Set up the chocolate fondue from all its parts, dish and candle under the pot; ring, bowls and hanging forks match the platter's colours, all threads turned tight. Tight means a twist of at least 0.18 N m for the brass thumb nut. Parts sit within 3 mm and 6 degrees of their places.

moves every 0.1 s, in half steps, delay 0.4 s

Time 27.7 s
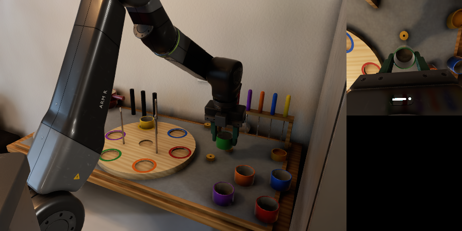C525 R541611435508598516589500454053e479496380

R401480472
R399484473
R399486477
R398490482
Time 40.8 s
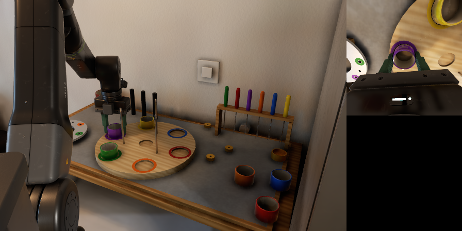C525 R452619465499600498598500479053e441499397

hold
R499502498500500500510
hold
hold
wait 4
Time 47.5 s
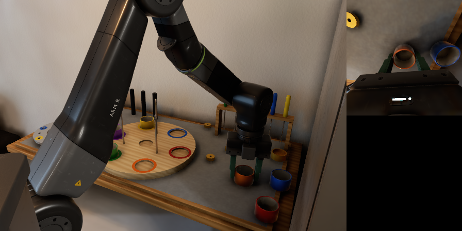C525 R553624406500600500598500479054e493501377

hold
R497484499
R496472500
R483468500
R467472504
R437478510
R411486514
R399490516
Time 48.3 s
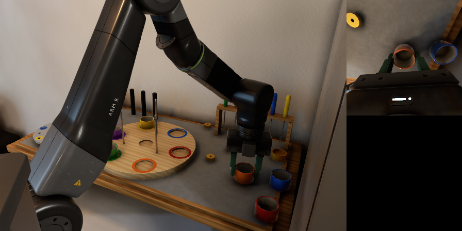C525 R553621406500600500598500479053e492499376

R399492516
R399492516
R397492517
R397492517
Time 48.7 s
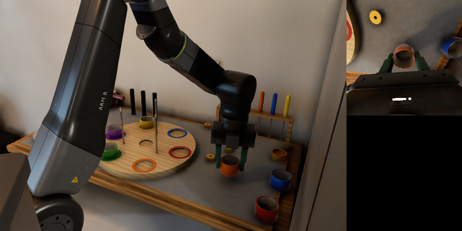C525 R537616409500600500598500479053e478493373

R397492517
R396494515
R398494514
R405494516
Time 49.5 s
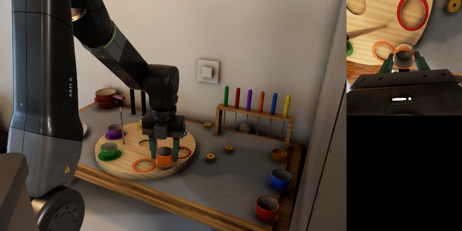C525 R495613416500600500598500479053e457486367

R498504501
hold
hold
R500506500498500501500
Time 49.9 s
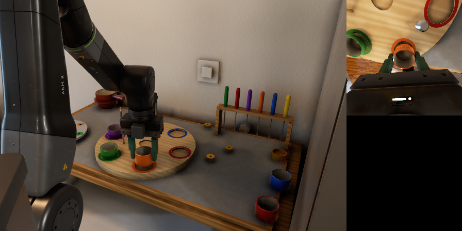C525 R482615418500600500598500479053e453485366

R500512500496500501500
R500514500
R499512498
R499510498
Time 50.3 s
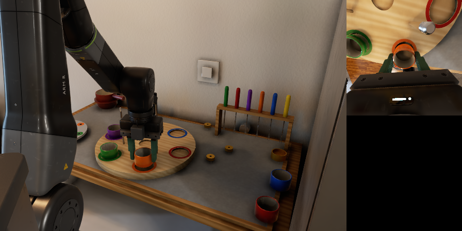C525 R482616418499600499598501479053e453486368

R498510501
hold
hold
R499504498500500500510
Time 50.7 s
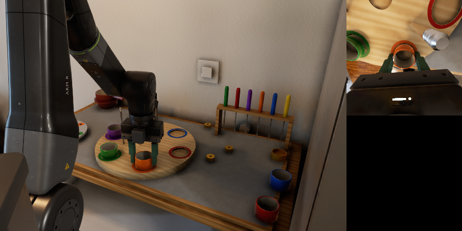C525 R482619418499600498598501479053e454487371

hold
hold
hold
hold
R498498501
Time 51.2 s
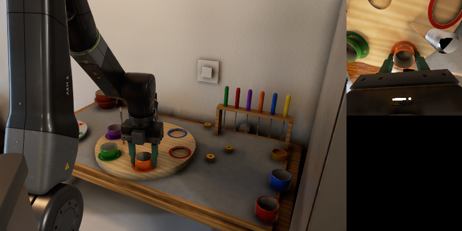C525 R482620418499600499598501479053e454487372

hold
hold
hold
R499482498500500500505
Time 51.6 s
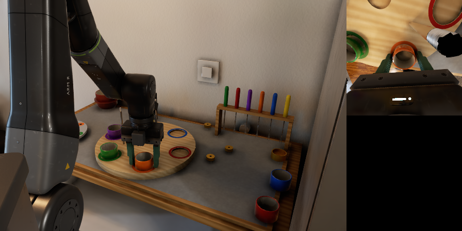C525 R482620418499600498598501479063e454487372

R501464497
R506450493
R516446487500502500500
R543462472500506500500
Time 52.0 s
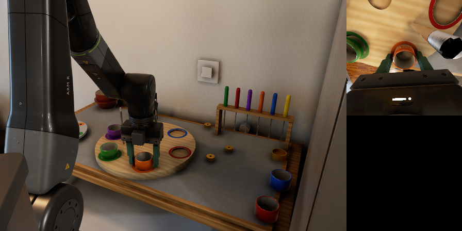C525 R482619418499600498598501479063e454487371

R572484459500508500500
R587498449500508500500
R592504445499508498500
R592506445501508497500
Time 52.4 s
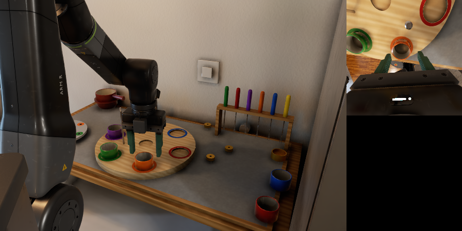C525 R487609415499600499597501477068e453484361

R593506446501510497500
R595504446499510498500
R592504445499508498500
R592506445499508498500
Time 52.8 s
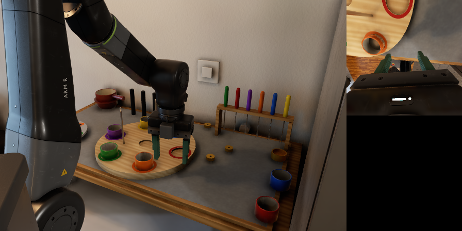C525 R504609405499600499596501472068e458484360

R593506446499510498500
R593508446499510498500
R592510445499510498500
R590512445499508498500
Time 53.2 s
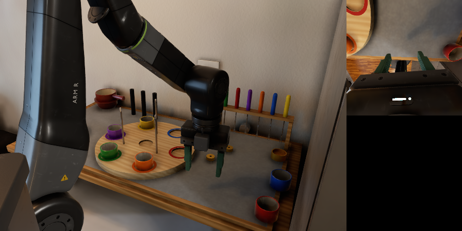C525 R528610392499600500593501464068e470486360

R584512450501508497500
R563508464501506497500
R539506478499504498500
R517502489
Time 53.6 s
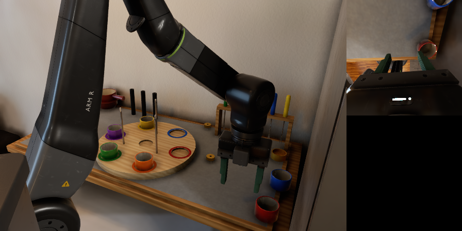C525 R546612381499600500591501458068e480489360

hold
hold
hold
hold
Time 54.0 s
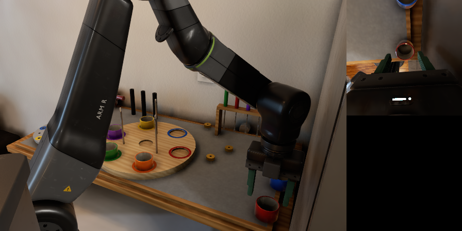C525 R559614374500600500589500454068e491494359

hold
R498510501
R498520501
R499532503
R498538501
R498534501
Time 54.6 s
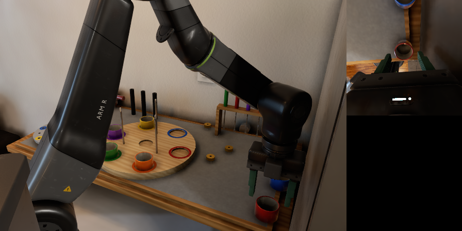C525 R559614374500600500589500454068e491494359

R498524501
R498510501
hold
hold
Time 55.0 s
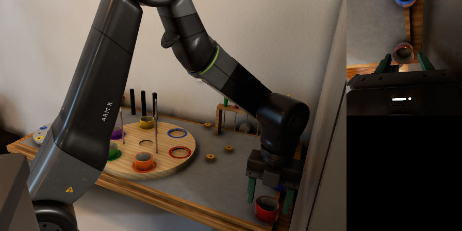C525 R559622374500600500589500454068e496497362

R497500499500500500480
hold
hold
R498498501
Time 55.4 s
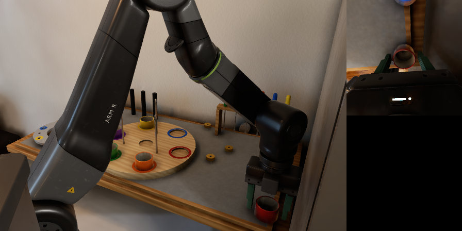C525 R559624374500600500589500454068e497497362

hold
hold
hold
hold
R498486501
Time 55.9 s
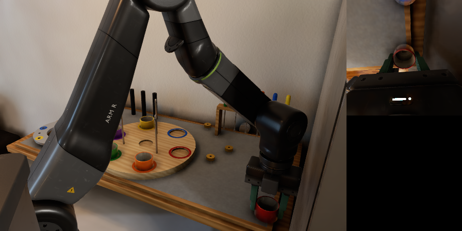C525 R559624374500600500589500454052e497497362

R496474501
R486474514500502500500
R474480532500504500500
R455484554500506500500
R439484573500508500500
R431484583500510500500
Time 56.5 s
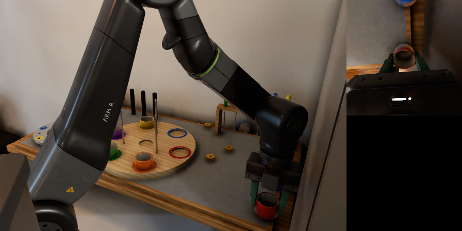C525 R558620375500600500589500454052e494495361

R430484583500510500500
R430484583503510501500
R431486583503510501500
R431486583500510500500
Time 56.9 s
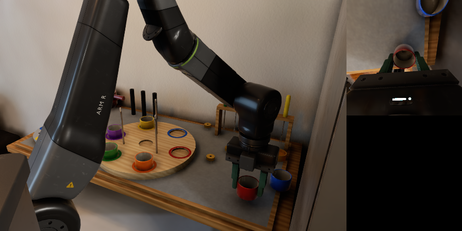C525 R548617388500600500586500450052e487493365

R430488583500512500500
R430488583503512501500
R431488583503510501500
R433488582501508502500
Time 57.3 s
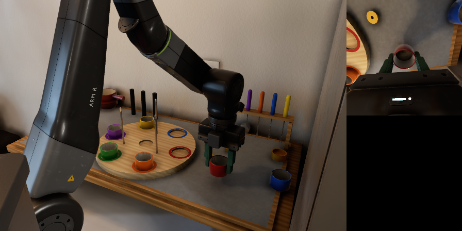C525 R533614407500600500582500443052e477491370

R437492576500508500500
R454500552500508500500
R474508527
R490518513
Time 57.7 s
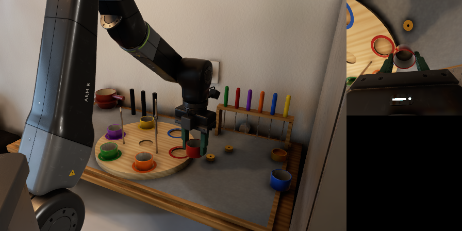C525 R515611428500600500577500436052e468491377

R497524503
R499516498
R499504496
hold
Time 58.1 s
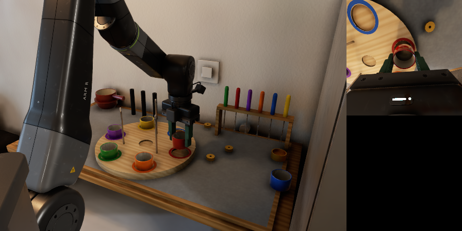C525 R509613436500600500574500433052e466493382

hold
hold
hold
hold
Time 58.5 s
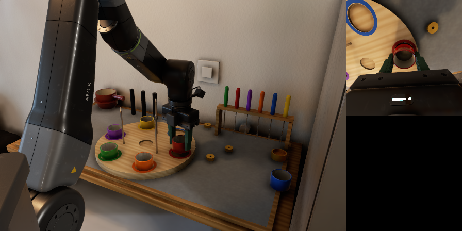C525 R509616436500600500574500433052e467494383

hold
R499498498
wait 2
R497506497
R497514497499500503500
R497514497
R499512496
R499510496
R499508498
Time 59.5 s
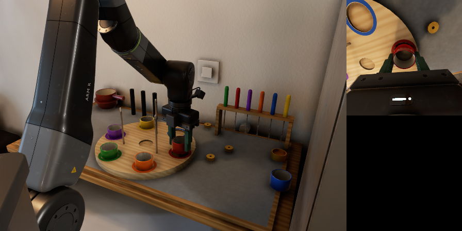C525 R509617436499600499574500433052e467494384

R497504499
hold
hold
R497502499500500500510
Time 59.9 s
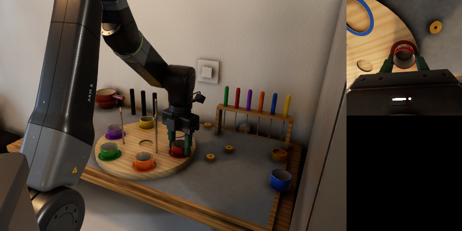C525 R509620436499600499574500433052e468495386

hold
hold
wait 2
R499498498
hold
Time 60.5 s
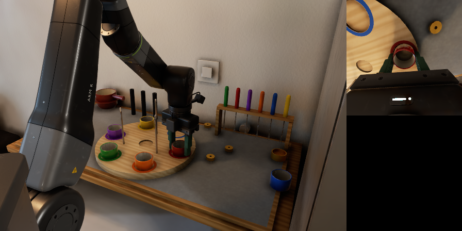C525 R509620435499600499574500433058e468495386

hold
hold
R497484499500500500506
R499466498
R499440498
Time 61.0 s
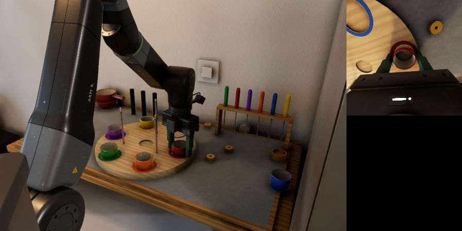C525 R509620436499600499574500433062e468495386

R502424495500502500500
R522430485502508499500
R545448474503516497500
R568474465503524497500
R580498458503528497500
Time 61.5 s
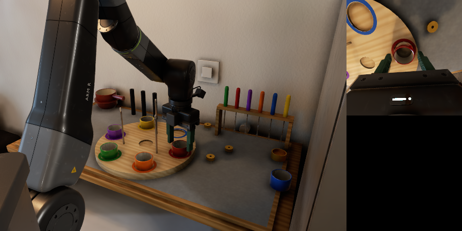C525 R509611436499600499574500433068e465491379

R586514456504528494500
R585516454503530492500
R585516454503530492500
R585518454503530492500
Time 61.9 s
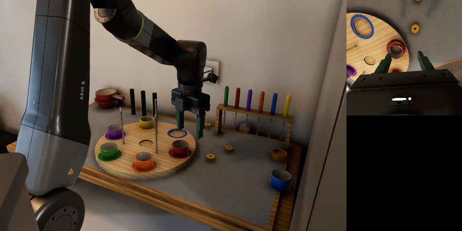C525 R521602429501600501564501423068e469490374

R585518454503530492500
R585518454503528492500
R587518453501528491500
R585518454501530491500
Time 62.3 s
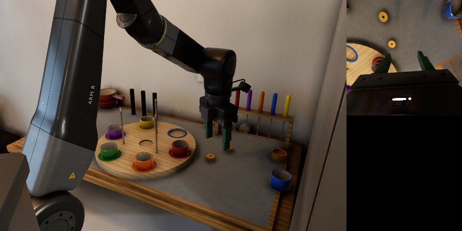C525 R538605421505600503547501412068e475492373

R579516456502528493500
R574514458500526494500
R555510470500518494500
R532506483500510496500
